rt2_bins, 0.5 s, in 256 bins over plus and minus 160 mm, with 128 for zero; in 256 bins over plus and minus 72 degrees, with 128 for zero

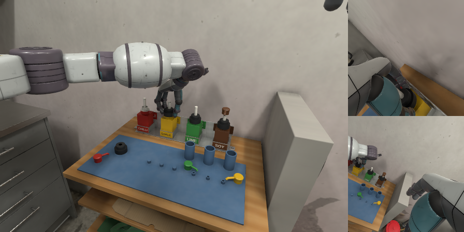R 521 -332 508, 0 0 -100, 100 0 0, 119, tips 21 -14 152, 30 130 154, 6 130 155. L 923 85 122, 0 1 -100, -26 -97 0, 42, tips 21 -27 153, 30 -90 154, 6 -88 154. Camera 255 -270 472, 80 40 -44, 46 -89 2

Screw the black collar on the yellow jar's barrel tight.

0 128 128 128 128 128 128 0 128 128 128 128 128 128 128 128 128 126 127 128 129 128 38 198 128 128 128 128 128 128 128 128 128
